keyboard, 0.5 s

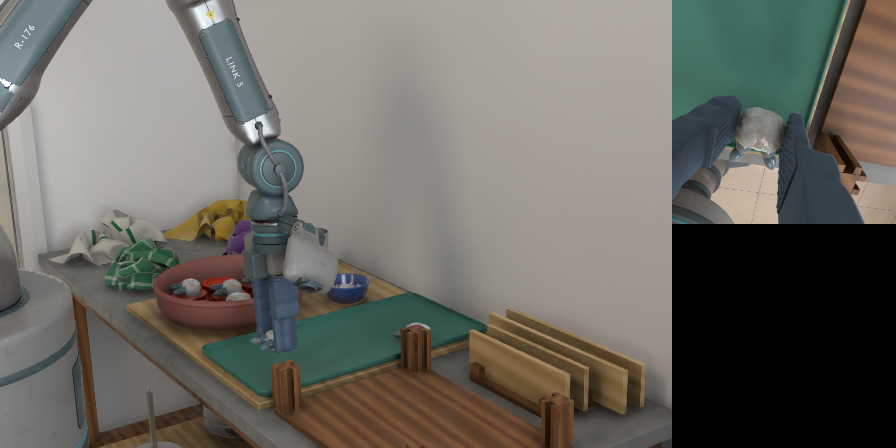R -92 549 1337, 3 100 -5, 48 -6 -87, 36. Base. Camera 622, -1 28 96, 100 4 0

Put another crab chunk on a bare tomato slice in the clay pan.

> a47 r19 w88 q19 x1
